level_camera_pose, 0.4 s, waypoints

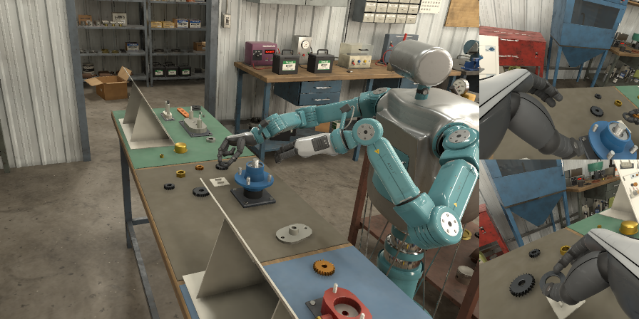R -18 567 1279, -38 63 -68, -88 -1 48, 12, tips 16 29 125, 15 67 126, 7 45 63. L 171 423 1016, -34 64 69, 90 0 44, 70, tips 15 -4 125, 21 -90 126, 4 -90 125. Base. Camera 657, 2 40 92, 100 -6 0
R496642570462563432412499548012t500500500i500500500m500500500 L543606504466564569590500544070t500500500i500500500m500500500 B500500500

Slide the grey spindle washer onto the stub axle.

R515620556471563428407499536000t500510498i501492498 L543606504466564569590500544071
